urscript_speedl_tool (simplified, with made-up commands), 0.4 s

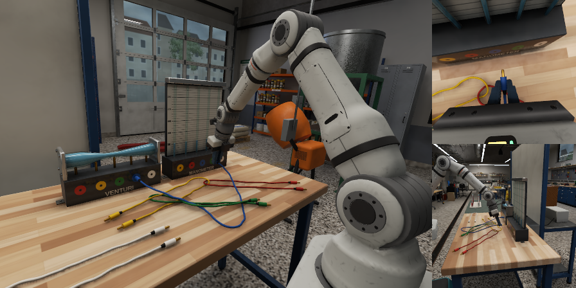R 19 304 903, -14 94 30, 81 -6 59, 12. Camera 1237, 1 25 97, 100 -6 0

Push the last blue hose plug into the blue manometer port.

speedl(in_tool([0.016, -0.021, 0.055, 0.02, 0.03, -0.16]), a=5)
rq_move(254)
